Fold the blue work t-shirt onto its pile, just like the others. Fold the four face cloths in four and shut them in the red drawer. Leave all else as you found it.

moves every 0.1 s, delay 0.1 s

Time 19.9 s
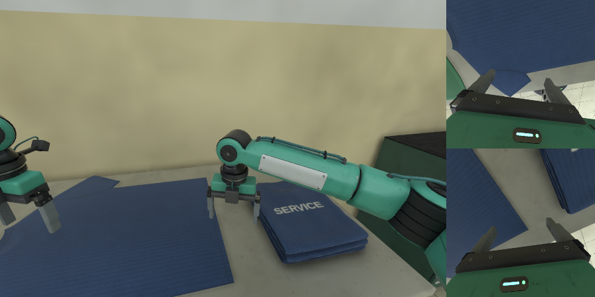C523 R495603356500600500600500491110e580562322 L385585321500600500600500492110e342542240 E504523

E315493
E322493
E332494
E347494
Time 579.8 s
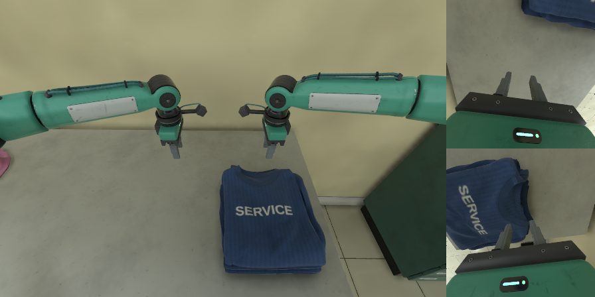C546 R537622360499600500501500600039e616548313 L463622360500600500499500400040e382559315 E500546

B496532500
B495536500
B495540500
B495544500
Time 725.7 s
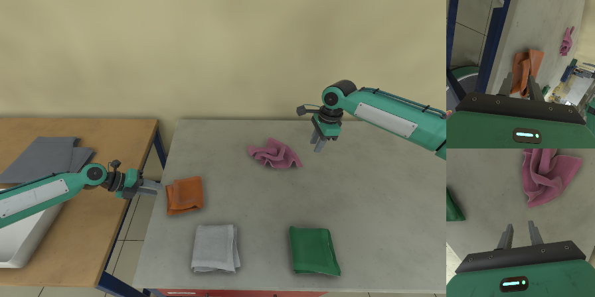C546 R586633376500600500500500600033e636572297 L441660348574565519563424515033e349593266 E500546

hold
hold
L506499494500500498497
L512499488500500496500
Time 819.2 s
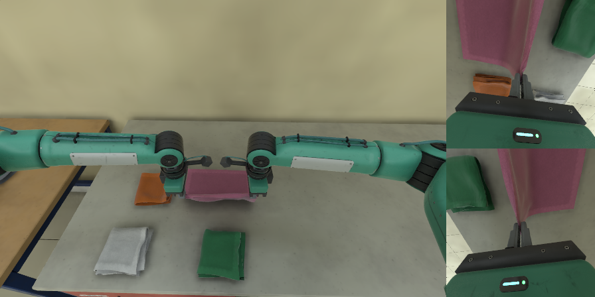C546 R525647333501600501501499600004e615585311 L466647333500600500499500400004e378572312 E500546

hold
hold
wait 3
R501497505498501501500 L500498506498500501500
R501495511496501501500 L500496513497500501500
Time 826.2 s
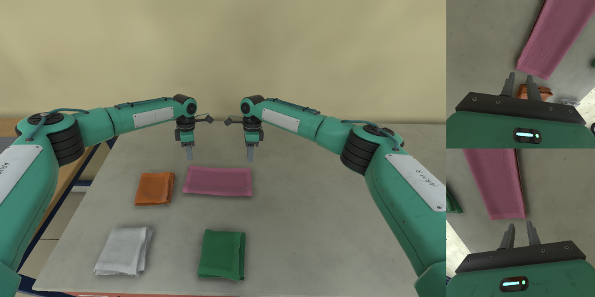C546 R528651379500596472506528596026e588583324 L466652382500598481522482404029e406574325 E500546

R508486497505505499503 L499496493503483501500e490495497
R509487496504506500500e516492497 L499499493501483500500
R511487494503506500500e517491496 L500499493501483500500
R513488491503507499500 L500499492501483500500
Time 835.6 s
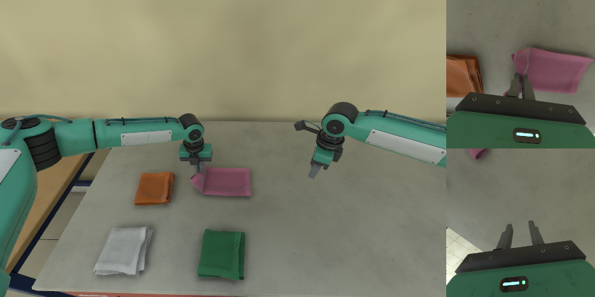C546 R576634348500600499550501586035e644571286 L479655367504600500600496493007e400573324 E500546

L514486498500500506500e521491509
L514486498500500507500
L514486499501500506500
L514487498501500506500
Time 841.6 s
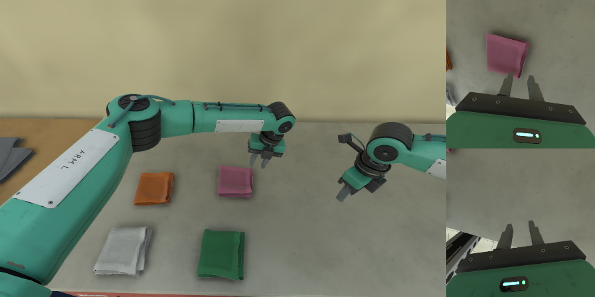C546 R589631323500600500587500549035e656566259 L529641361484599502598516494032e452567330 E500546

L481491488499499498503
L479491487500499498500
L476491485500499498500
L474491484500499497500e468494500
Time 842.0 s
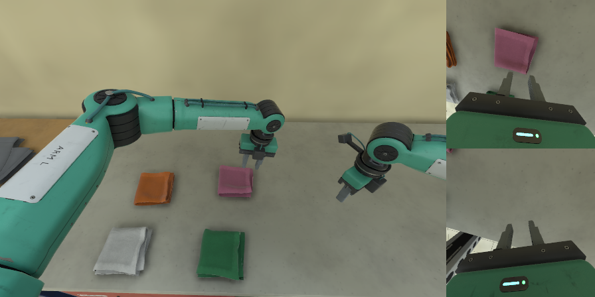C546 R590631323500600500587500549035e656566259 L521637356487599501599513496035e438565331 E500546

Re499500502 L472492483e466493499
L470493482499500498500e467493498
L468495480499499498500
L467493480500499497503
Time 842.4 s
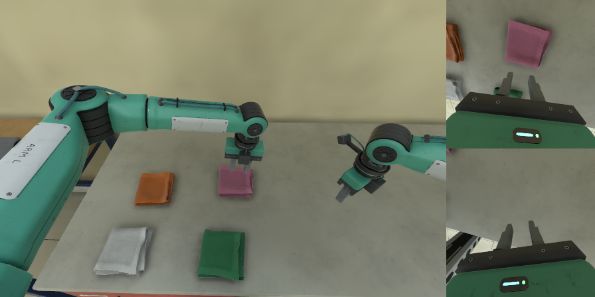C546 R590631323500600500587500549035e657566259 L509634349491600501600509496035e423562331 E500546

L464494478
L462494478499499498500
L461495477499499498500
L459496475499499497500
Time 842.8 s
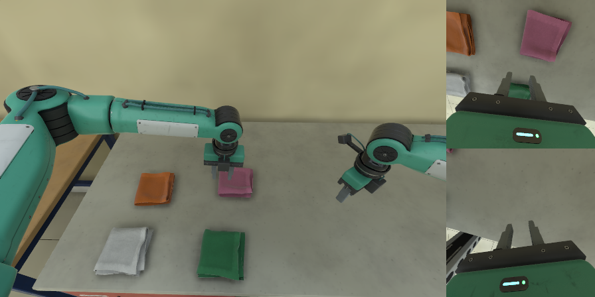C546 R590631323500600500587500549035e657566259 L494633341495600501600505498038e405562327 E500546

L457497474e455496482
L456497473500500498500
L454497472500499498503
L456498473499499498500
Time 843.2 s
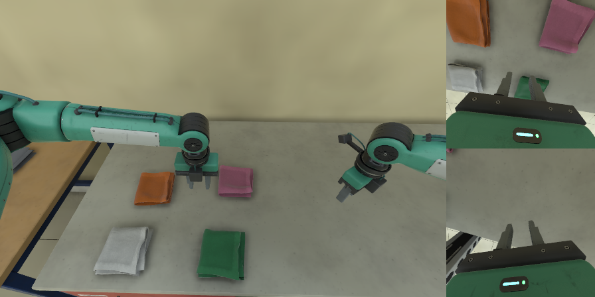C546 R590631323500600500587500549035e657566259 L477631330498600501600502498039e385560317 E500546

L471500482
L489500493
L499500499500500500500
hold
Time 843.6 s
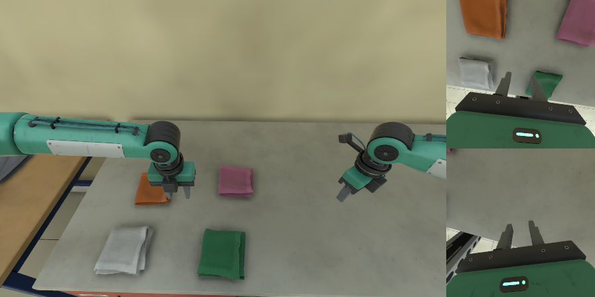C546 R590631323500600500587500549035e658566260 L467631325500600500600500499041e378560313 E500546

hold
hold
hold
hold
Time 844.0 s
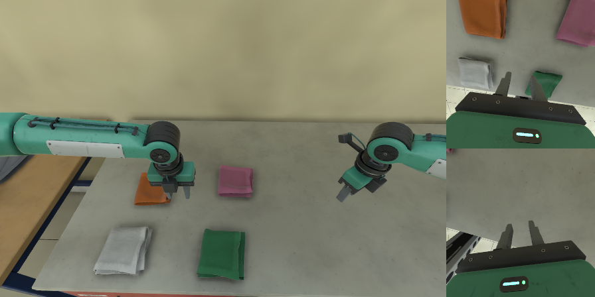C546 R590631323500600500587500549035e657566259 L467631325500600500600500499041e377560312 E500546

R499499500
R498499500
hold
R499499499
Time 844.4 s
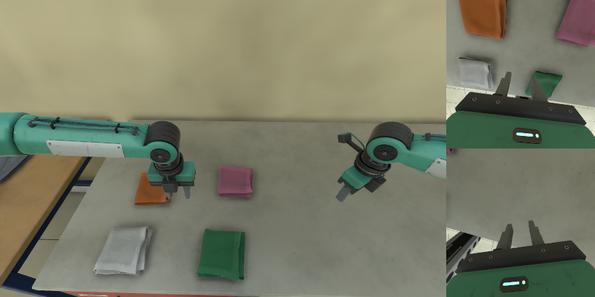C546 R590631323500600500587500549035e657566260 L467631325500600500600500499041e377560312 E500546

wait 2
B498501500
B490505500
B479510500
L498498496 B468516500
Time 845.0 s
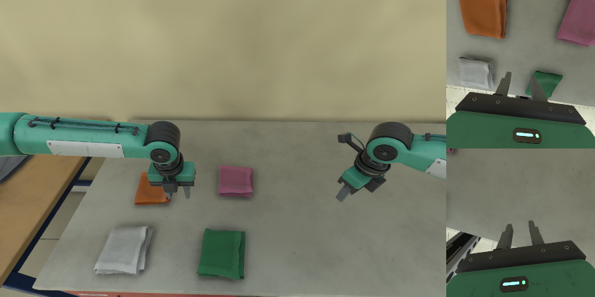C546 R589631323500600500587500549035e656566259 L467631324500600500600500499041e376560311 E500546

B459520500
B451524500
B445527501
B442529501
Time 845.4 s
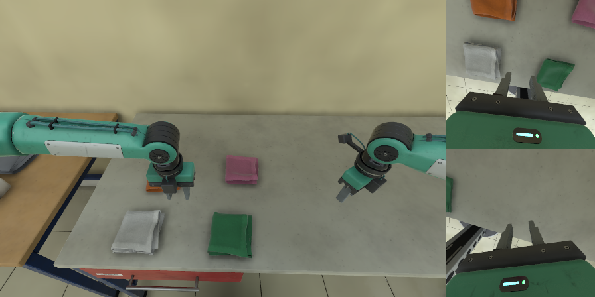C546 R589631323500600500587500549035e655566256 L467631324500600500600500499041e375560309 E500546

B440530500
B440530500
B442529500
B447526500
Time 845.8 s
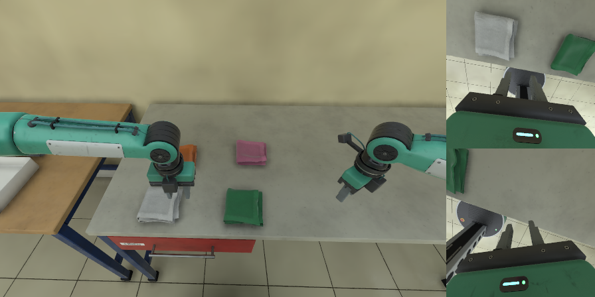C546 R590631323500600500587500549035e656566257 L467631325500600500600500499041e376560310 E500546

B454523500
B463518501
B473514500
B484508500
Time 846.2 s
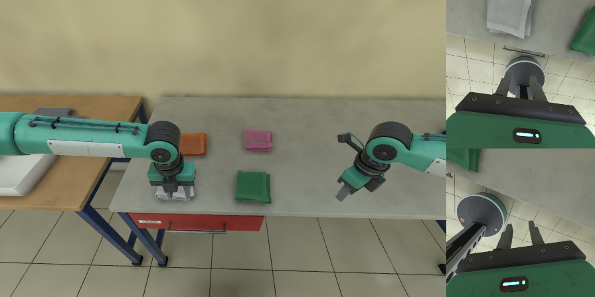C546 R590631324500600500587500549035e657566260 L468631325500600500600500499041e377560312 E500546

hold
hold
hold
hold
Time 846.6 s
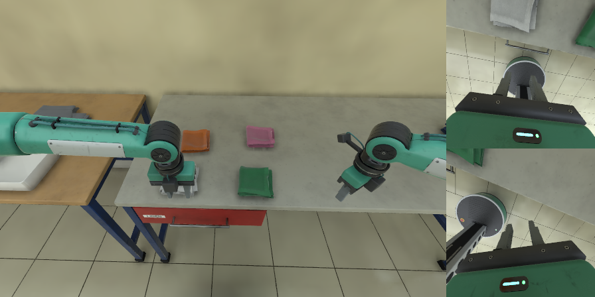C546 R590631324500600500587500549035e657566260 L467631325500600500600500499041e377560312 E500546

hold
hold
hold
hold
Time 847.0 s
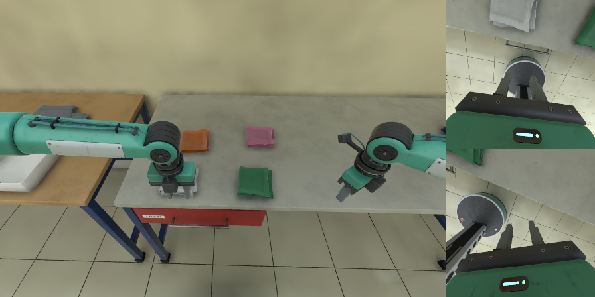C546 R590631323500600500587500549035e657566260 L467631325500600500600500499041e377560313 E500546

E503503
E511517
E522532
E525538
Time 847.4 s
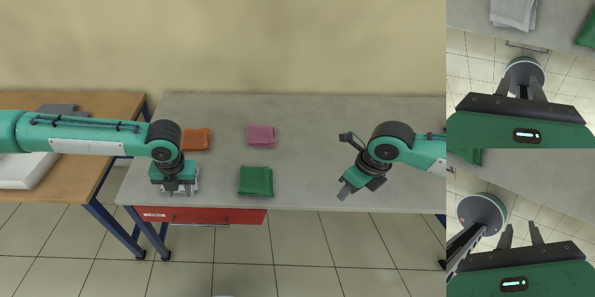C548 R592630322500600500588500547035e658565257 L470630326500600500600500497041e379560315 E501548

hold
hold
hold
hold
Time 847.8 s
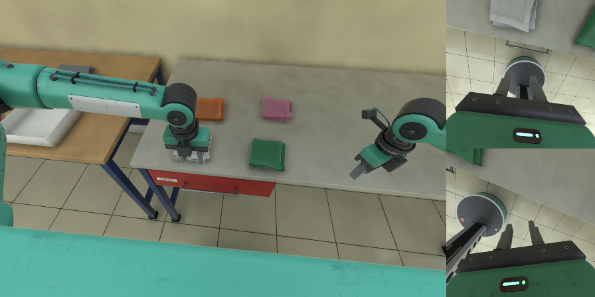C554 R599628316500600500592500540035e659563246 L477628329500600500599500489041e386557325 E505554

hold
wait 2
L498503493503507501500
L496508487506513502500
L495511484507516503500
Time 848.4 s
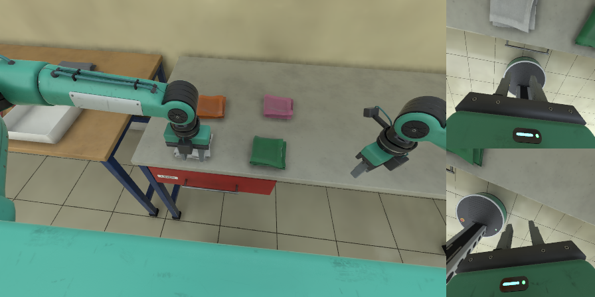C554 R599628316500600500592500540035e659563245 L477628327499600503598502483041e386557326 E506554

L496511486507516503500
L496512488507516502500
L496513489507516502500
L496514490507516503500
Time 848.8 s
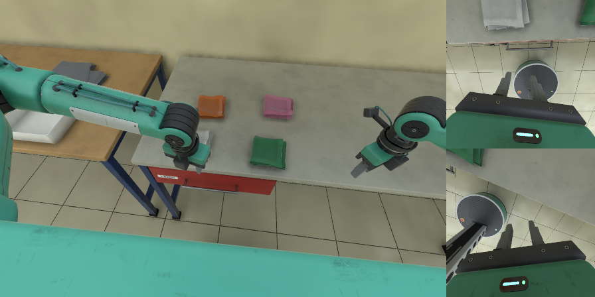C554 R599628316500600500592500540035e659563246 L475634322497599514592508461041e388560327 E506554

L496515490507517503497
L496516491507517503500e504503503
L497516493507516502500
L497516494507516502500
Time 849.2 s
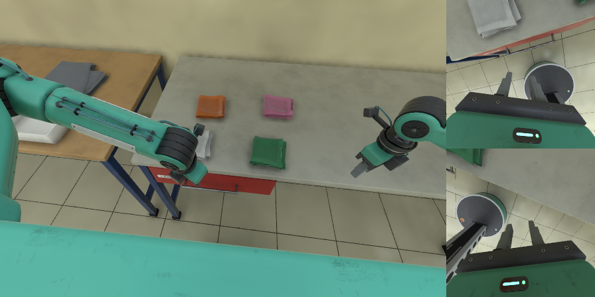C554 R599628316500600500592500540035e659563246 L474640319497597524579517441038e390562328 E506554

L496517495507516503500
L496517496507516503500
L497518496507516502500
L497518497507516502500
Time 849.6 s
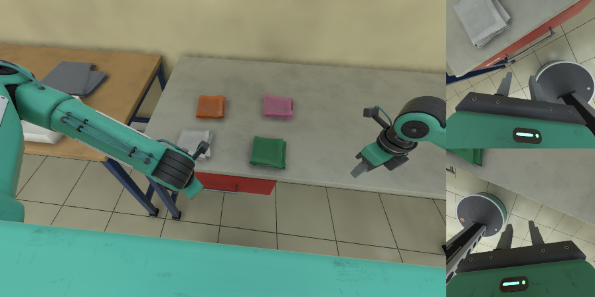C554 R599628316500600500592500540035e659563246 L473647317500594533565525428038e391565328 E506554

L497519498507516503500
L497520500507515504500
L498521501508513506500e508517502
L498522502508512507500e506524499
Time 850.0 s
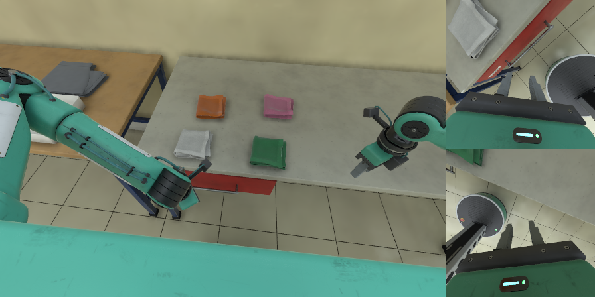C554 R599628316500600500592500540035e659563246 L472655317504591542546535418038e392569328 E506554

L498523503508512506500e501527495
L498523505508512506500e498527493
L497525506508512507500e498528491
L498526508508512507500e496530488
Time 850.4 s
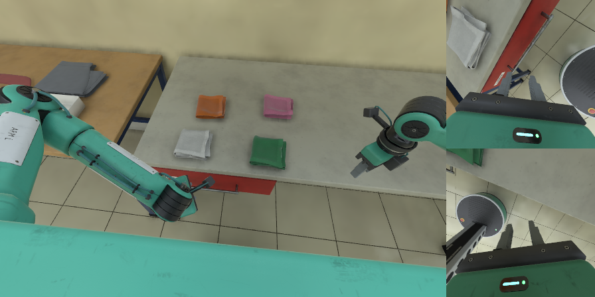C554 R599627316500600500592500540035e659563246 L472666319504585552525550417038e393583326 E506554

L498527509508512506500e493531484
L498528510508512506500e491531482
L498528511508512506497e493528483
L498529511508512506500e497524486
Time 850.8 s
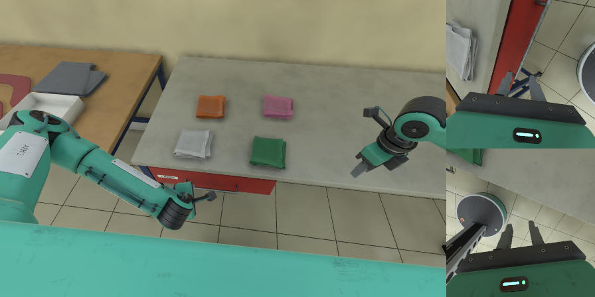C554 R599628316500600500592500540035e659563246 L471676323506580560508559420038e391593321 E506554

L499527512508512506500e498521487
L500517508505508504500e498513491
L499506502
hold
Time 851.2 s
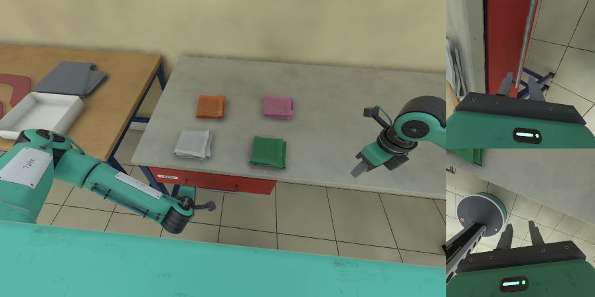C554 R599628316500600500592500540035e659563246 L471687328509574566490567426035e389602315 E506554

hold
L500504505500500500497
L501509510500499500495
L502511512
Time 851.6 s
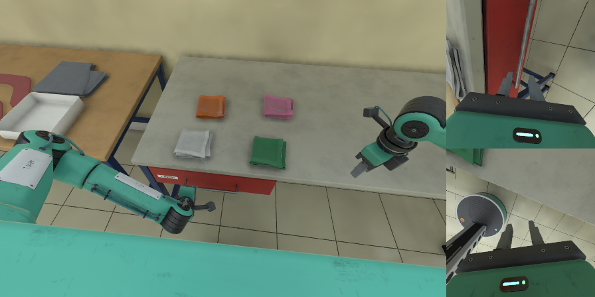C554 R599628316500600500592500540035e659563246 L471688328509574566490567426032e389602315 E506554

L501510510500500499496
L501509509
L500508509
L501507508
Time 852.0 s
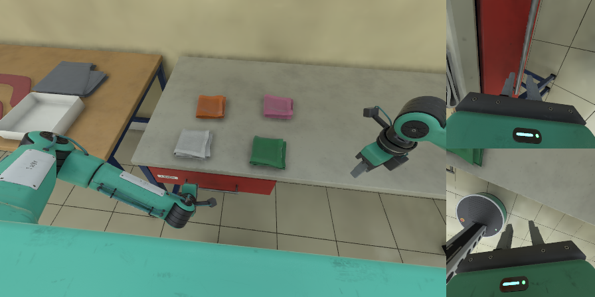C554 R599628316500600500592500540035e659563246 L472693334509574566491567426026e391603316 E506554

L500508507
L500508506
L500507506
L500505505e506500503
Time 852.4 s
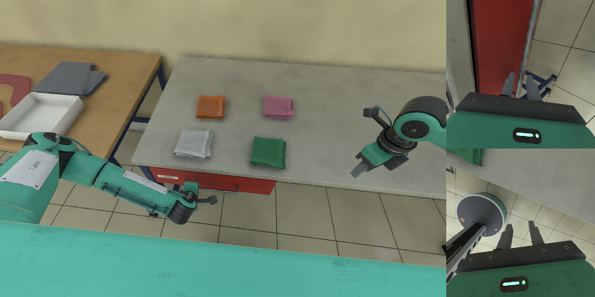C554 R599628316500600500592500540035e659563246 L472696337509574566491567426026e392604316 E506554

L500504503500500500491
L500502502
L500502501500500500493
L499501501
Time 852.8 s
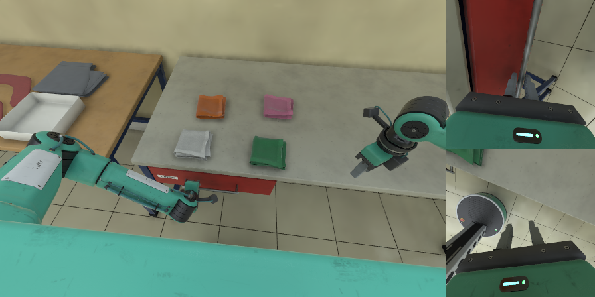C554 R599628316500600500592500540035e659563246 L472698339509574566491567426011e393604316 E506554

L499501501
hold
L499501501500499500494
L499502502500499500494
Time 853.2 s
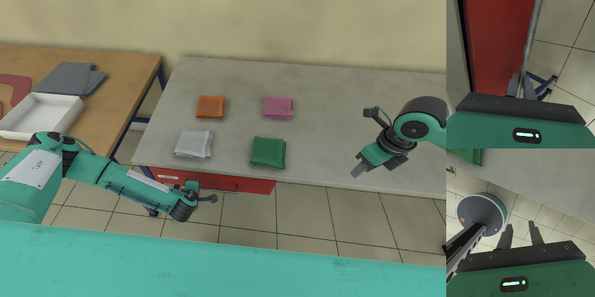C554 R599628316500600500592500540035e659563246 L472698339509574566490567426012e393604317 E506554

L499502502500499500494
hold
hold
hold
hold
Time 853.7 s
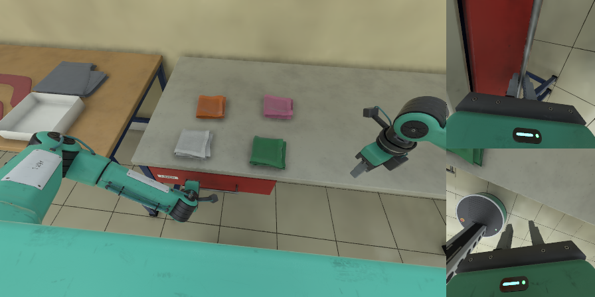C554 R599628316500600500592500540035e659563246 L472698339509574566490567426012e394604317 E506554

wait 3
L499501501
L499501499
L499500497
L499500495
L498499492
L498499489
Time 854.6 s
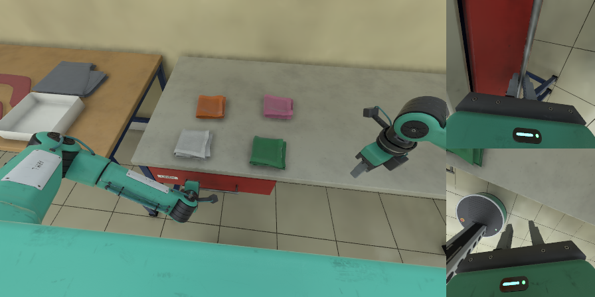C554 R599628316500600500592500540035e659563245 L472698338509574566490567426012e393604316 E506554

L498499487
L498499483
L497499481
L497499481
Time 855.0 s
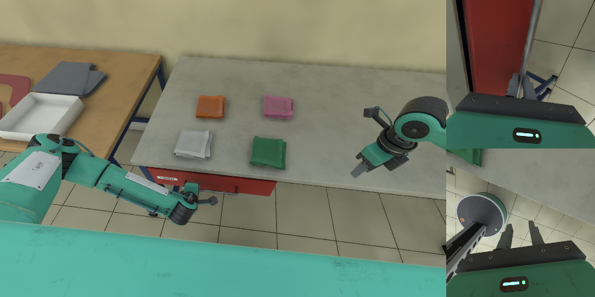C554 R599628315500600500592500540035e659563245 L472698335509574567490567427012e392606314 E506554

L498499484
R499499499 L498499484
L497499483
L497499482
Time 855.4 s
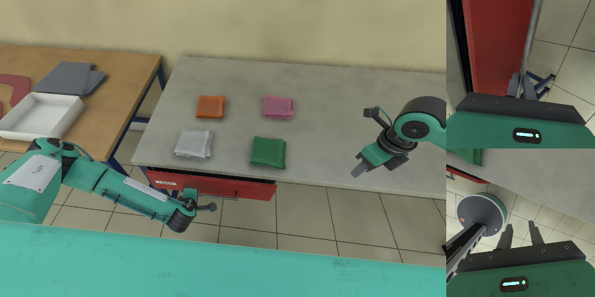C554 R599628315500600500592500540035e659563245 L471698330509574567490568427012e392607313 E506554

L497499481
L497499480
L497499478
L497499478
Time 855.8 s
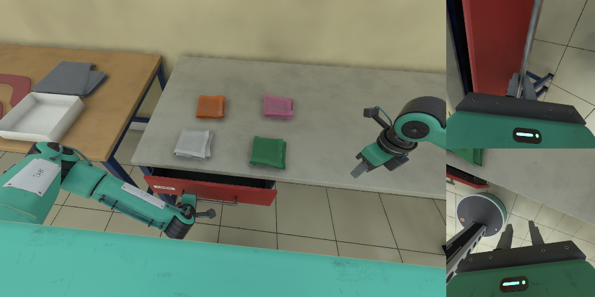C554 R599628315500600500592500540035e659563245 L470698324509574567490568427012e391610310 E506554

L497499477
L497499476
L497499475
L497499474
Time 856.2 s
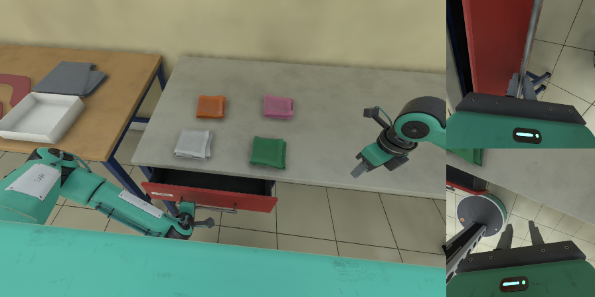C554 R599628315500600500592500540035e659563245 L470698317509574567490568427012e390612308 E506554

L497499473
L497499473
L497499472
L497499471
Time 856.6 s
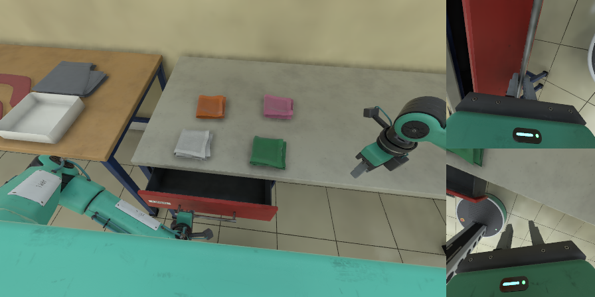C554 R599628315500600500592500540035e659563245 L468698309509573567490568427012e389615305 E506554

L497499469
L497499468
L497499468
L497499467
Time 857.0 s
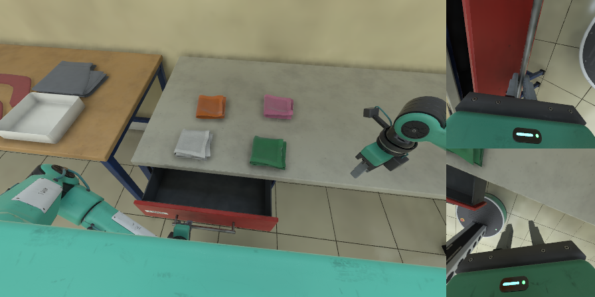C554 R599628315500600500592500540035e659563245 L467698298508573567490568427012e389619300 E506554

L497499473
L499499483
hold
hold
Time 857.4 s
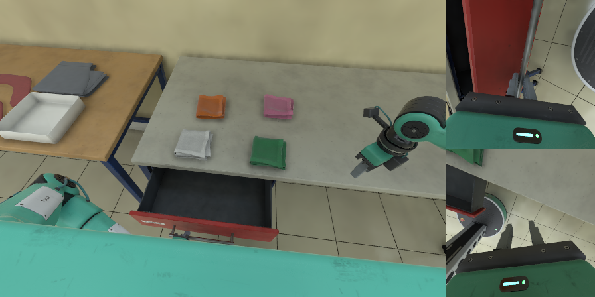C554 R599628316500600500592500540035e659563246 L466699290508573567490568427012e388623297 E506554

L500499495
L500499493
L500499491
L499499489
L499499489e496504492
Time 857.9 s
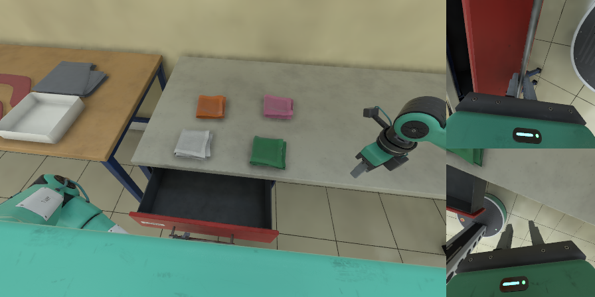C554 R599628316500600500592500540035e659563246 L466698289508574567490568427012e388623296 E506554

L500499489e495504491
L500499489e495504491
L500499489e496503492
L500499489e496503492
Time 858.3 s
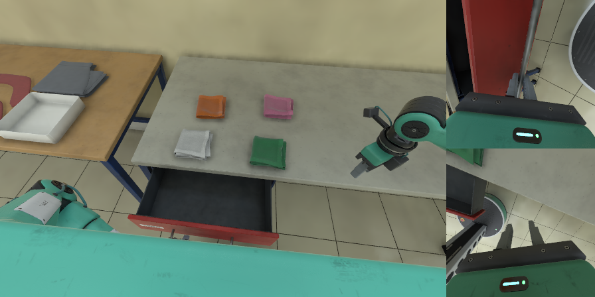C554 R599628316500600500592500540035e660563246 L465698286508574567490568427012e387625293 E506554

L499499489e496503492
L499499489e496503493
L499499489e496503493
L499499489e496502492
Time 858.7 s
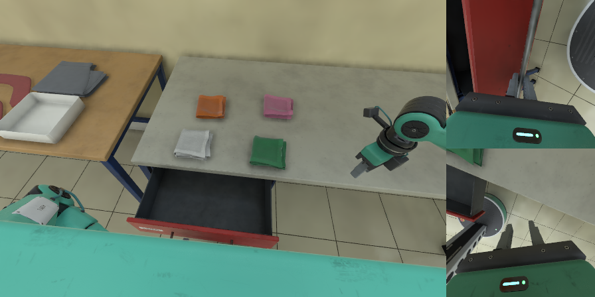C554 R599628316500600500592500540035e659563246 L465698284508574567490568427012e386626290 E506554

L499499489e496502492
L500499489e496502492
L499499489e496503492
L499499489
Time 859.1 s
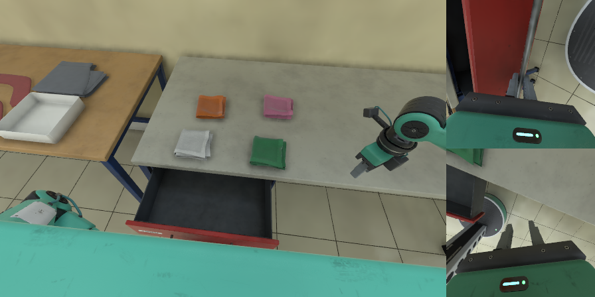C554 R599628316500600500592500540035e659563246 L465699281508574567490568427012e384628286 E506554

L500499489498500499500
L499499489
L499499489
L499499489
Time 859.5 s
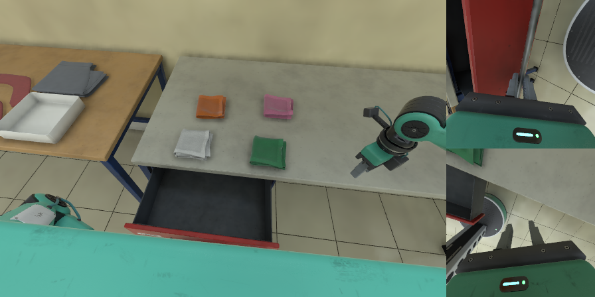C554 R599628316500600500592500540035e659563246 L464698279508574567490568427012e384628285 E506554

L499499489e496502492
L499499489e495502491
L499499489e495502491
L499499489e496501492
